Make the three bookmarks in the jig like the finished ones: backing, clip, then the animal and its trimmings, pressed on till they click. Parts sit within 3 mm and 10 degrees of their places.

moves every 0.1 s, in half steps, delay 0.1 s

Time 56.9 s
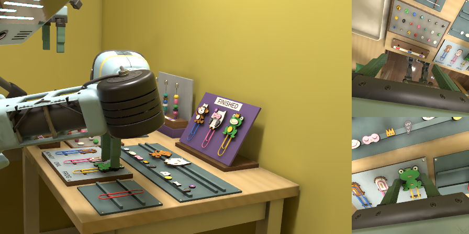C512 R466586500500600500548500412052e484534425 L410526581499600500557500418110e350508614

hold
R500500500
hold
hold
R500500500500500500462
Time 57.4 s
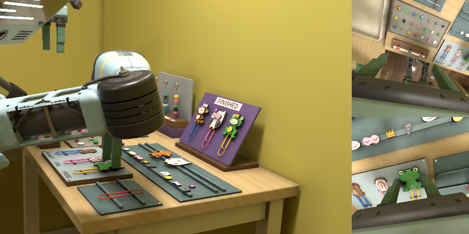C512 R466586500500600500548500412052e484535425 L410526581499600500557500418110e350508614

hold
hold
hold
hold
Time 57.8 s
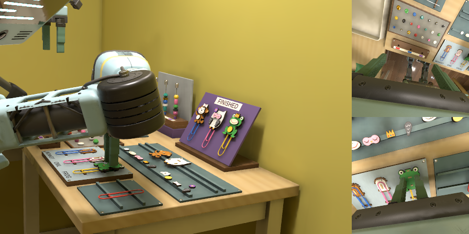C512 R466586500500600500548500412014e484535425 L410526581499600500557500418110e350508614

hold
R500504500
R500510500
R500516500
R500520500
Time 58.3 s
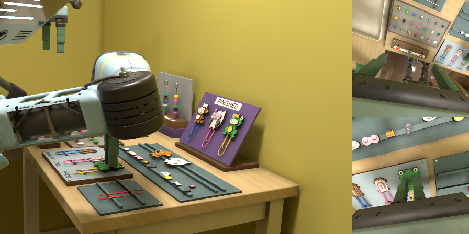C512 R466587500500600500548500412014e484535425 L410526581500600500557500418110e350508614

R500522500
hold
hold
R500512500
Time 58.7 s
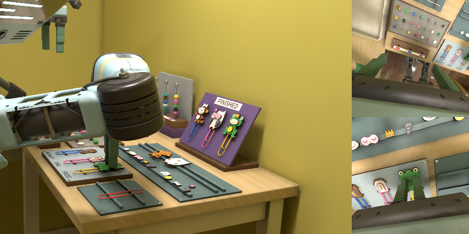C512 R466587500501600500548500412014e484535425 L410526581500600500557500418110e350508614

R500502500
R500492500
R500486500
R500488500
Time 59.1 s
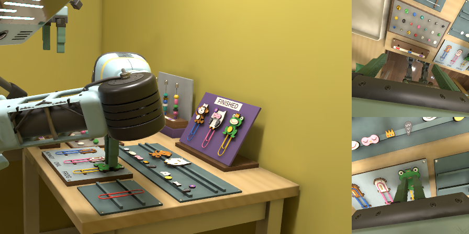C512 R466586500500600500548500412014e484535425 L410526581499600500557500418110e350508614

hold
hold
hold
R513496506500500500540e498492502
R531490515500500500540e500492510
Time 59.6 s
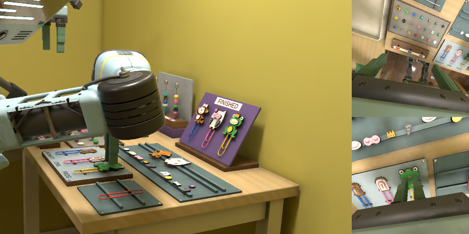C512 R467585501500600500548500412022e484534425 L410526581500600500557500418110e350508614

R553490528500500500540e503496516
R573496539500500500528e505500530
R584498543
R584500543
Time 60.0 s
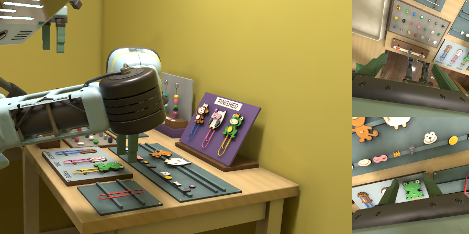C512 R482584508500600500548500412064e485534431 L410526581499600500557500418110e351508614

R584502541
R582506541
R573508537e503504542
R560510531e502504536
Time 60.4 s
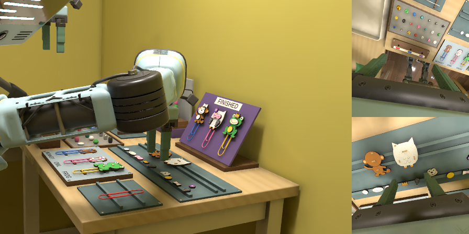C512 R499585516500600500548500412064e486536441 L410526581499600500557500418110e350508614

R542510522e500504526
R524512512e501504516
R511510504
R505500503
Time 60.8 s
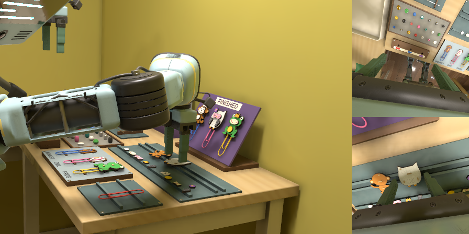C512 R505587520500600500548500412064e486537445 L410526581499600500557500418110e350508614

hold
hold
R498508500
R498514500
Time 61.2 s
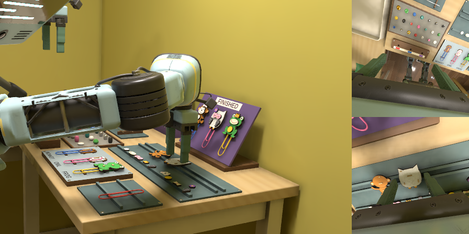C512 R505587520501600500548500412064e486537445 L410526581500600500557500418110e350508614

R500514500
R500510500
R500506500
hold
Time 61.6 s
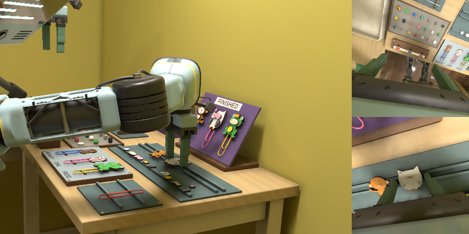C512 R505590520500600500548500412064e487538445 L410526581499600500557500418110e350508614

hold
R500502500
R500504500
hold
hold
R500504500500500502487
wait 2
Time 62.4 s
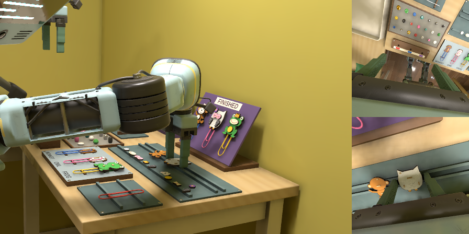C512 R505590519500600500548500412056e487538445 L410526581500600500557500418110e350508614

hold
R498496502
R498484502
R490478500
